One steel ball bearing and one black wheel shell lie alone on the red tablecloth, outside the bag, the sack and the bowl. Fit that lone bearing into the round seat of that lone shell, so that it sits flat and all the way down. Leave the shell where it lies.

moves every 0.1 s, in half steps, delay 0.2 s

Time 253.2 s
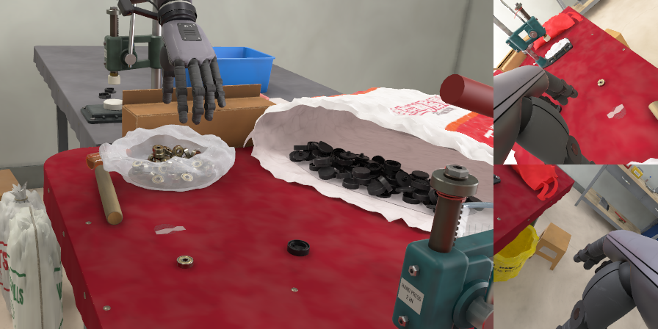C520 R429561369500600500543500410096t515488623i526605624m505606625r484606622l460602603e353470422 L478561477500600500457500590096t515512623i526395624m505394625r484394622l460398603e433481566

hold
Lm500502500
Lm500519499r501511501l500502501
Lm500544485r504542494l505524507
Lm500554462r505562467l511553495
Li500501500m500539457r503548448l512559467
Lm500515471r501519459l507535454
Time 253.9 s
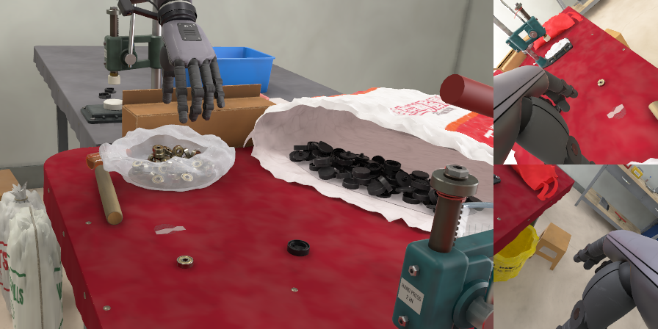C520 R429561369500600500543500410096t515488623i526605624m505606625r484606622l460602603e353470422 L478561477500600500457500590084t515512623i526395624m505430616r487426619l464415609e433481566

Lm500504488r500502479l501508468
Li500499500m500501494r500500492l499498486
Li500501501m500500496l500499494
L502500489500496500500t500497501i499508501
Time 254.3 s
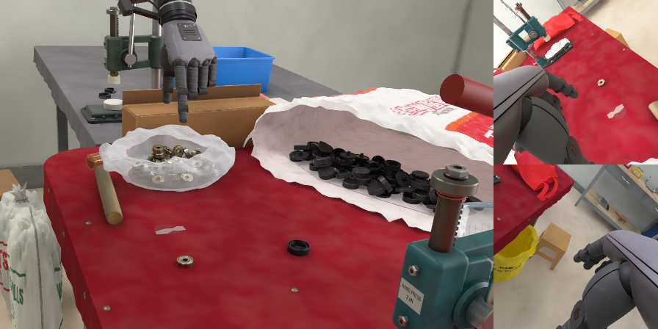C520 R429561369500600500543500410096t515488623i526605624m505606625r484606622l460602603e353470422 L478561477500600500457500590071t515512623i526396624m505457578r489460569l473463564e433481566

L506500473500492500500t500493501i499512501
L510502454500486500500t500490501i499512500
L514502442500482500500t500490500i499510495
L513502433500480500500t500490498i499510491
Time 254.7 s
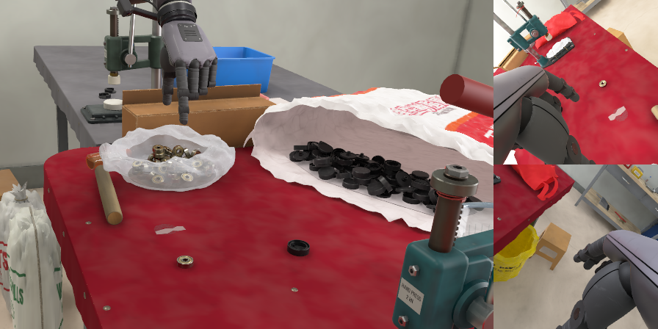C520 R429561369500600500543500410096t515488623i526605624m505606625r484606622l460602603e353470422 L478561473500600500453500588061t515507624i525406626m505456575r489460566l473462560e431486561

L516502433500480500500t500490493i499509487
L516502433501478499500t500490489i499509489
L515502432501478499500t500490487i499509494
L513502430500478500500t500490491i500504498
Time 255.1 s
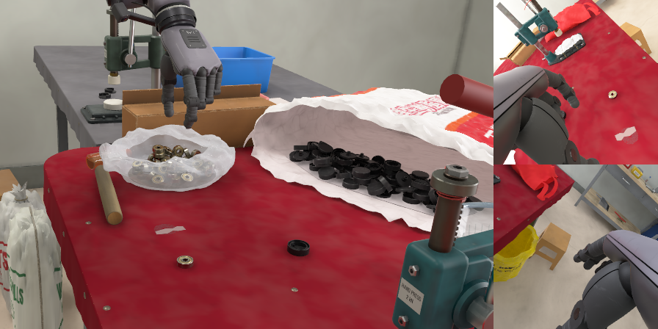C520 R429561369500600500543500410096t515488623i526605624m505606625r484606622l460602603e353470422 L482562459499600500441500581039t515492620i524421614m505456575r489460566l473462560e425498545

L515504434500480500500t500490495i500503499
L516504433500480497500t500497498i500503499
L516504433500480497500t500497500i500503500
L515504437501480499500t500498500i500502500m500500499
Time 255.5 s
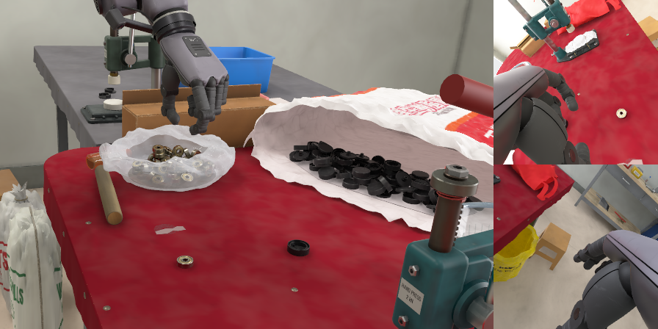C520 R429561369500600500543500410096t515488623i526605624m505606625r484606622l460602603e353470422 L485563445499600500429499570023t515480609i523427610m505456575r489460566l473462560e421505526

L512504449500482500500t501491498i500507497m500500497r500500497l500500498
L509504459500486500500t500499500i500500501m500501500r500500499l500501500
L506504470500490500500i500498501m500500501r500500501l500500501
L504504481l500500501
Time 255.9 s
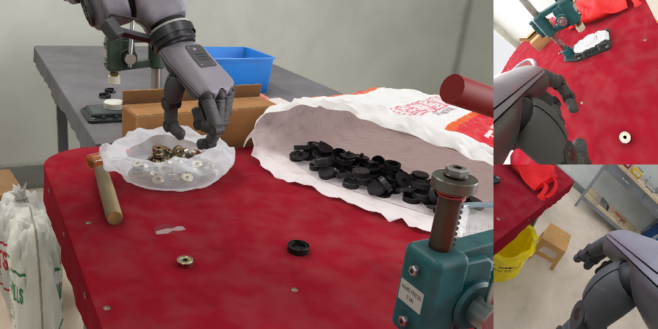C520 R429561369500600500543500410096t515488623i526605624m505606625r484606622l460602603e353470422 L488564432499600500420500560015t516474607i523433608m505456573r489460565l473462559e420506510

L501502493500498497500
hold
L500500500500500500500
hold
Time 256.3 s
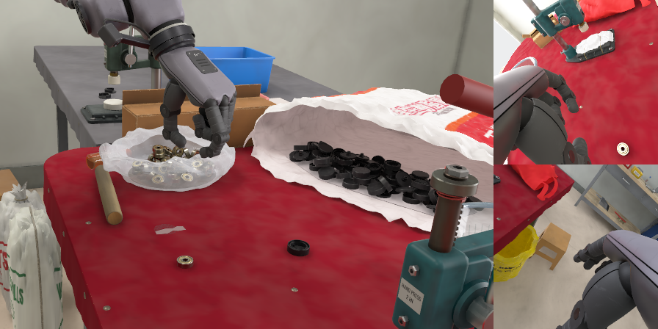C520 R429561369500600500543500410096t515488623i526605624m505606625r484606622l460602603e353470422 L489564429500600500418500557019t515478609i523430610m505456574r489460566l473463560e419506507

hold
R500504500 L500504500
R500514500e500514500 L500514500e500514500
R500530500e500528500 L500528500e500530500
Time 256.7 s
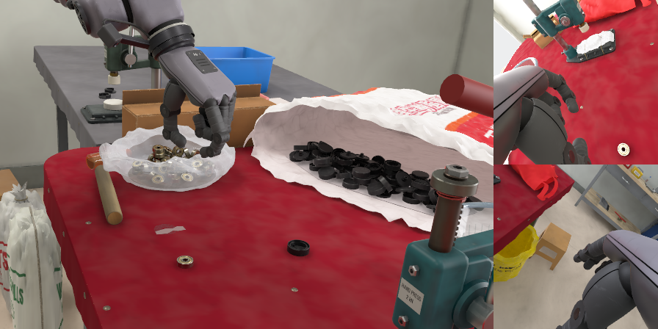C520 R429561369500600500543500410096t515488623i526605624m505606625r484606622l460602603e353471422 L489564429500600500418500557019t515478609i523430610m505456574r489460566l473463560e419506507

R500542500e499542501 L499542501e500540500
R500552500e497550503 L499552501e499544499
R501556499e497552503 L500556500e499544499
R501556499e497550503 L501552499e500544497
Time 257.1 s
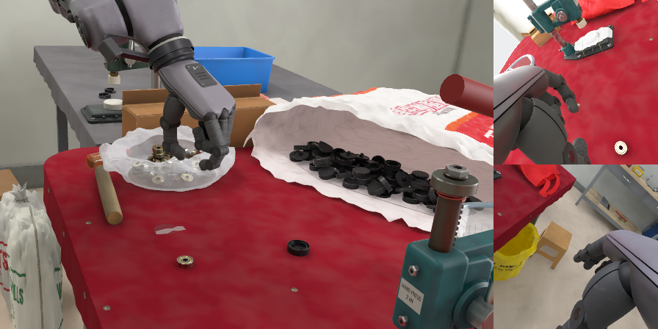C520 R429568369500600500543500410096t515488623i526605624m505606625r484606622l460602603e353479422 L488572429500600500418500557019t515478609i523430610m505456574r489460566l473463560e419514507

R503552497e499548501 L500548500e499544499
R504546498e500544500 L500544500e499544501
R504548498e500544500 L499546501e499544501
R504550498e500546500 L500548500e500546500
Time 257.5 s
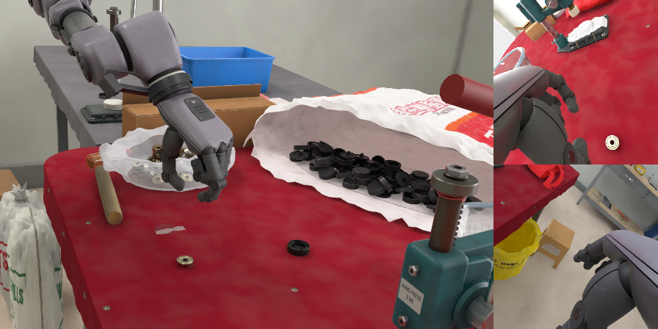C520 R428579369501600500543499410096t515488623i526605624m505606625r484606622l460602603e353489422 L489583429500600500418500557019t515478609i523430610m505456574r489460566l473463560e419524507

R501550499e499548501 L500546500e500546500
R503544497e500544500 L500540500e500544500
R504536498e503538497 L500534500e500544503
R504522498e503524497 L500520500e500530503
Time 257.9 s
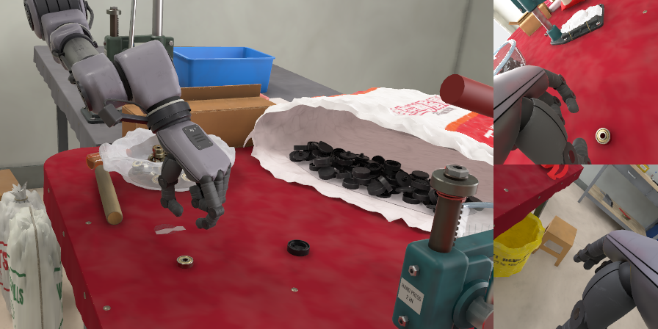C520 R428589369501600500543500410096t515488623i526605624m505606625r484606622l460602603e353499422 L488592429500600500418500557019t515478609i523430610m505456574r489460566l473463560e419534507

hold
hold
L500502500
hold
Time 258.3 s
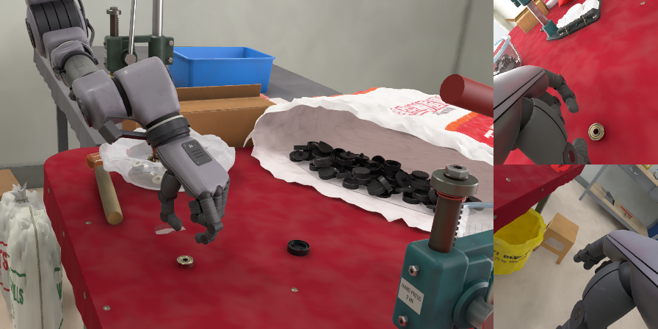C520 R429593369500600500543500410096t515488623i526605624m505606625r484606622l460602603e353502422 L488596429500600500418500557019t515478609i523430610m505456574r489460566l473463560e419538507

hold
L500516494
L498532490
L498538490
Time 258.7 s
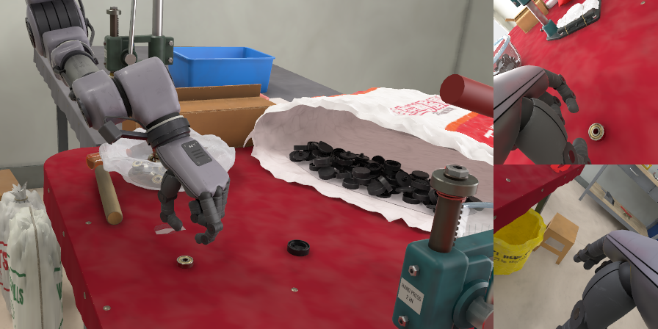C520 R429593369500600500543500410096t515488623i526605624m505606625r484606622l460602603e353502422 L489596429500600500418500557019t515478609i523430610m505456574r489460566l473463560e419538507

L500534494
L500526497
L500516500
L500510500
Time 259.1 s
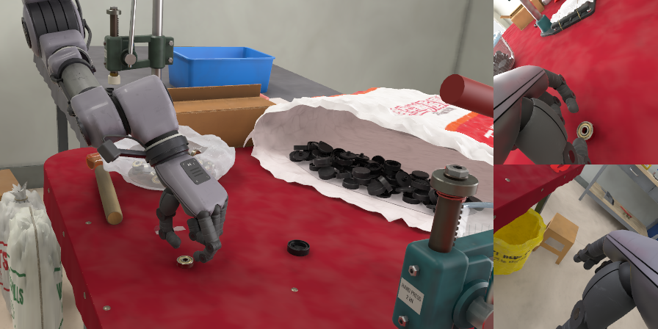C520 R429593369500600500543500410096t515488623i526605624m505606625r484606622l460602603e353502422 L488604427500600500418500557019t515478609i523430610m505456574r489460566l473463560e419537503

hold
L500502500
hold
Lt500496500i500503500
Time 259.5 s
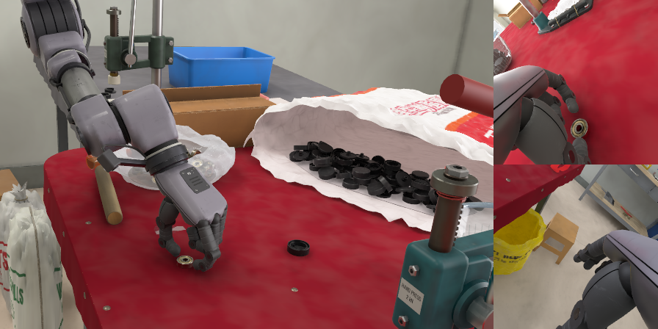C520 R429593369500600500543500410096t515488623i526605624m505606625r484606622l460602603e353502422 L488606427500600500418500557019t515478609i523430610m505456574r489460566l473463560e419537502

Lt500495500i499505500
hold
Li499505500
Li499505500
Lt500499500i499505500
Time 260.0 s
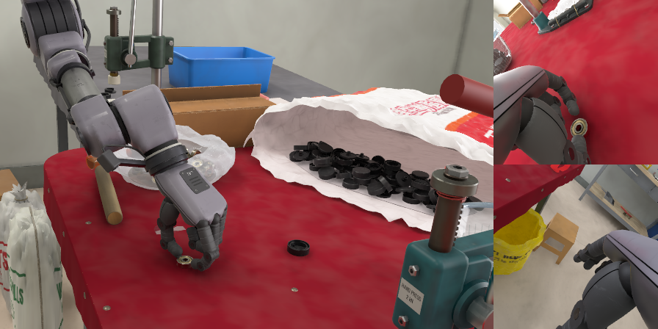C520 R429593369500600500543500410096t515488623i526605624m505606625r484606622l460602603e353502422 L488606427500600500418500557012t515473609i523434610m505456574r489460566l473463560e419537503

Lt500497500i500505500
Lt500502500i500503500
Lt500498499i500502499m500500499r500500499l500500499
Lm500500497r500500497l500500498
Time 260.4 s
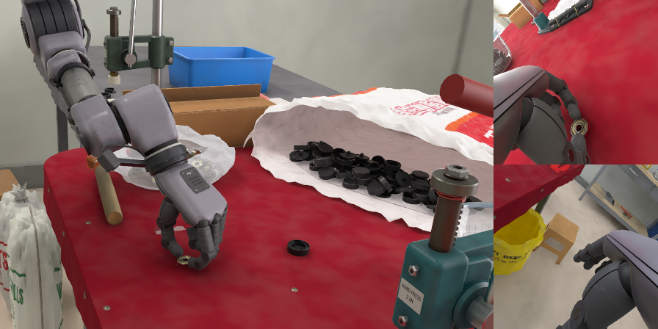C520 R429593369500600500543500410096t515488623i526605624m505606625r484606622l460602603e353502422 L488605427500600500418500557010t515473609i522440610m505456574r489460566l473463560e419537503

Lt501495499i500502499l500500497
Lm500500497r500500497
Lt501497499m500500497l500499498
Lr500499498
hold
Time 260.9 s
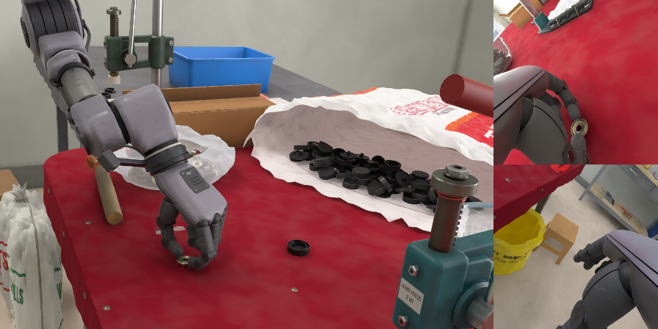C520 R429593369500600500543500410096t515488623i526605624m505606625r484606622l460602603e353502422 L488606427500600500418500557009t515472609i522440610m505456571r489460563l473462557e419537503

L500496500
L500488500
L510476504499500501500
L527464512496500502500
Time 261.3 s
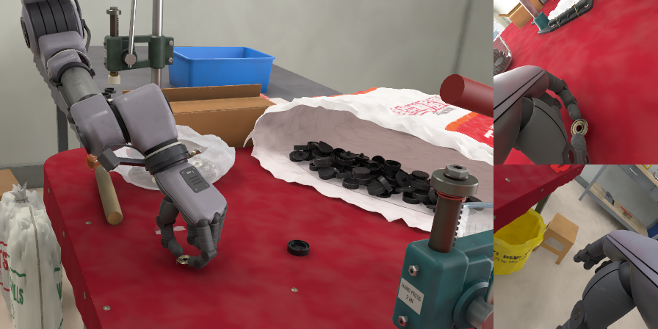C520 R429593369500600500543500410096t515488623i526605624m505606625r484606622l460602603e353502422 L488605427500600500418500557009t516472609i522440610m505456569r489459561l473462556e419537503

L552462521493500504500
L572470529492500506500
L586480534490500507500
L590490538490500507500
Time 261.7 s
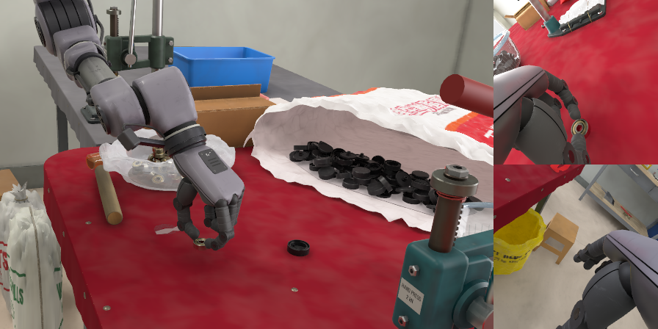C520 R429593369500600500543500410096t515488623i526605624m505606625r484606622l460602603e353502422 L498598431497600496418500557009t516472609i522440610m505456569r489459561l473462556e427535508

L592496539490500507500
L590498538490500505500
L588498535490500505500
L579500533492500506500
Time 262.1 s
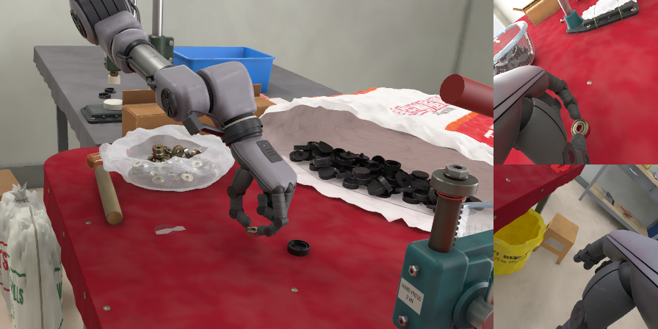C520 R429593369500600500543500410096t515488623i526605624m505606625r484606622l460602603e353502422 L517596439492599489418500557009t516472609i522440610m505456569r489459561l473462556e442528511

L566502526493498504500
L550502520494498503500
L532502513
hold
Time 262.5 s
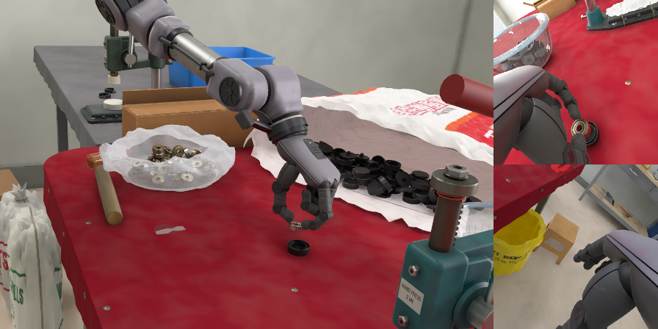C520 R429593369500600500543500410096t515488623i526605624m505606625r484606622l460602603e353502422 L531597445488598483418500557009t516472609i522440610m505456569r489459561l473462556e452521506

hold
hold
hold
L493510493
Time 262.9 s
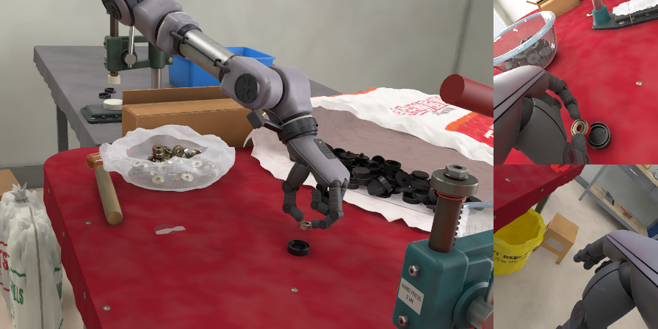C520 R429593369500600500543500410096t515488623i526605624m505606625r484606622l460602603e353502422 L533597445488598483417500556009t516472609i522440610m505456569r489459561l473462556e453520505

L485520486499500501500
L484524485
L491520489
L498514496
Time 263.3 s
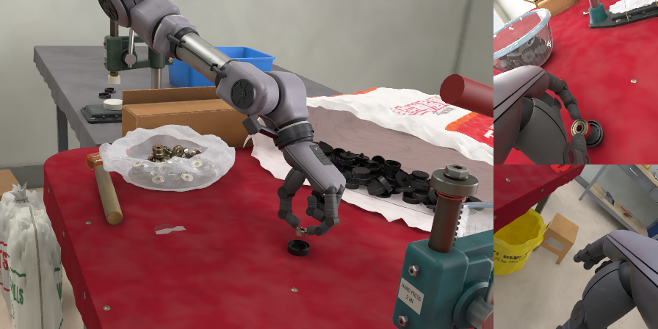C520 R428593369500600500543500410096t515488623i526605624m505606625r484606622l460602603e353502422 L531600443487598482418500557009t516472609i522440610m505456569r489459561l473462556e452520502

L500510500
L501506501
L501504501
L503502503
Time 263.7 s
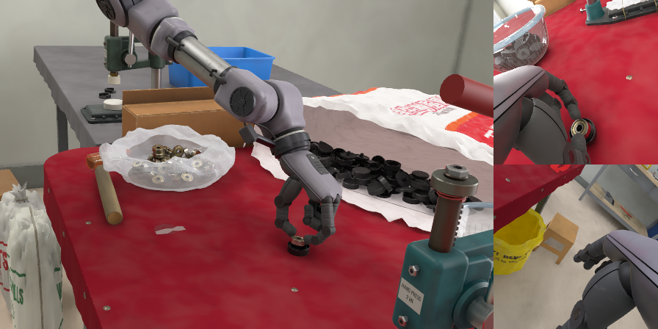C520 R429593369500600500543500410096t515488623i526605624m505606625r484606622l460602603e353502422 L531602443488598482418500557009t516472609i522440610m505456569r489459561l473462556e452519499

L503502503501500499500
L501502501503500497500
L500502500504500496500
L499504499507500496500
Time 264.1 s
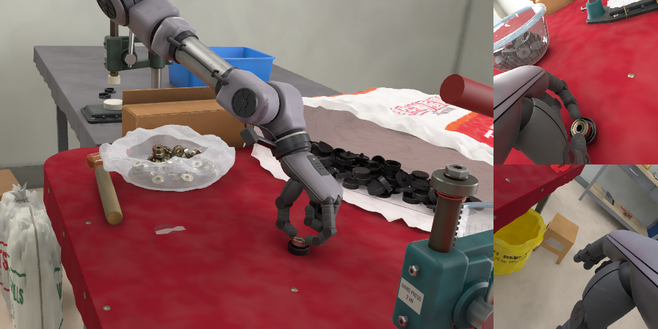C520 R429593369500600500543500410096t515488623i526605624m505606625r484606622l460602603e353502422 L531603443489598483417500556009t516472609i522440610m505456569r489459561l473462556e452519498

L499504499510500493500
L498502496518500487500
L496502496524500484500
L496502496517500488500
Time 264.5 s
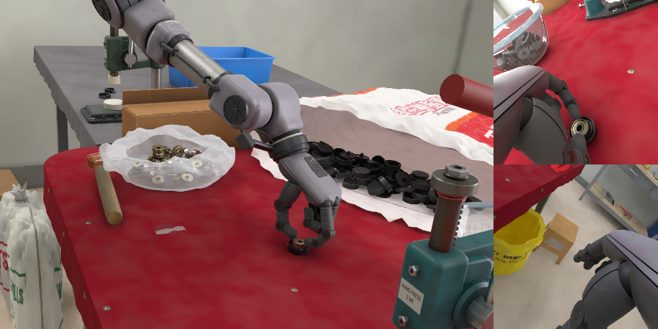C520 R429593369500600500543500410096t515488623i526605624m505606625r484606622l460602603e353502422 L531604443494599491418500557009t516472609i522440610m505456569r489459561l473462556e450521497

L499502499
L503500503501500499500
L501500501
Lt499497499i500503498m500500499r500500499l500500499
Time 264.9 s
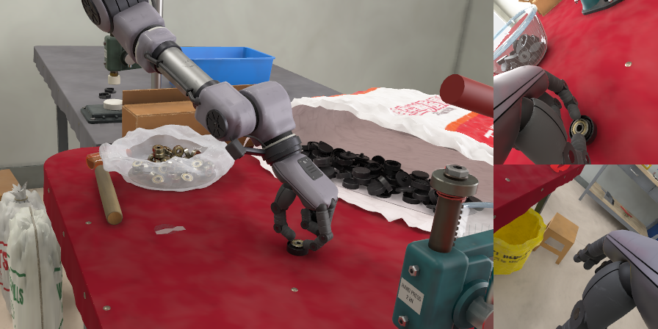C520 R429593369500600500543500410096t515488623i526605624m505606625r484606622l460602603e353502422 L531604443500600499418500557009t516472609i522440610m505456569r489459561l473462556e448522495

hold
Lt500498500i500502499
Lt501500500i500500501m500500501r500500501l500500501
Lt501501500i500499500
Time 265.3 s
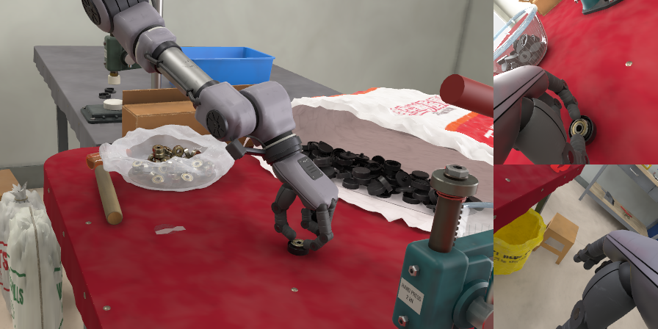C520 R429593369500600500543500410096t515488623i526605624m505606625r484606622l460602603e353502422 L531604443500600499418501557009t515472609i522440610m505456568r488459560l473462555e448522495

hold
Lt500502500i500498500
Lt500504500i501493500m500500502r500501502l500500502
Lt500504500i501493500m500500504r500501503l500501503
Lt500502500m500500504r500501503
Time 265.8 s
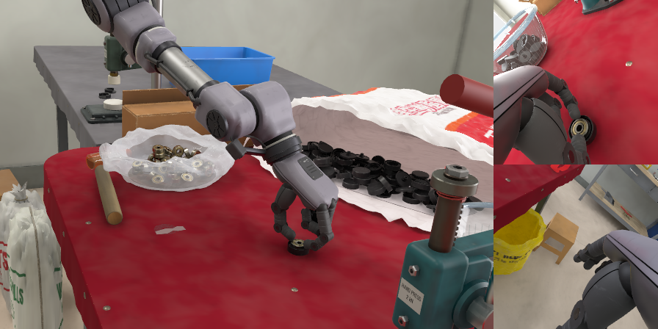C520 R429593369500600500543500410096t515488623i526605624m505606625r484606622l460602603e353502422 L531604443500600499418500557012t515474609i522438610m505456569r489459561l473462556e448522495

Lt500499500r500500503
Ll500500501
L500496500t500501500i500498500m500500501
L500486500
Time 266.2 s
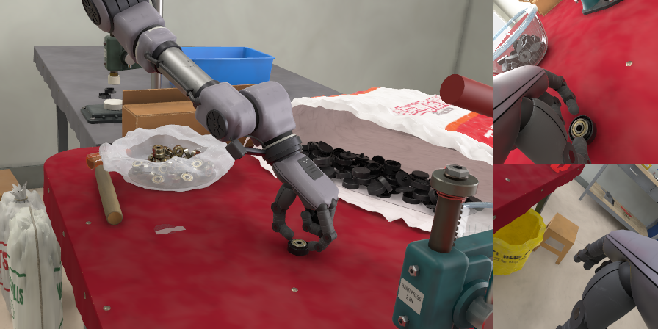C520 R429593369500600500543500410096t515488623i526605624m505606625r484606622l460602603e353502422 L531604443500600499418500557017t515476609i523432610m505456573r489460566l473462559e448522495

L500470503
L502450507
L499430513t500503500i500497500
L498410514t500506500i501494500
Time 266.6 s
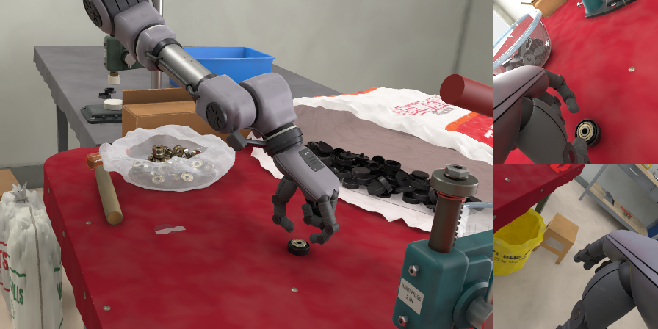C520 R429593369500600500543500410096t515488623i526605624m505606625r484606622l460602603e353502422 L531598444500600499418501557019t515477609i523430610m505456574r489460566l473462560e447524502

L495410514t500506500i501494500
L496420513
L497446509
L499474504
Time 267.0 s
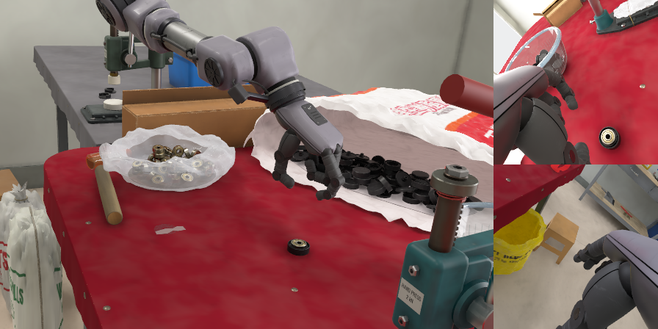C520 R429593369500600500543500410096t515488623i526605624m505606625r484606622l460602603e353502422 L530580447500600499418501557028t515483609i524424610m505456574r489460566l473462560e450523516

hold
hold
hold
hold
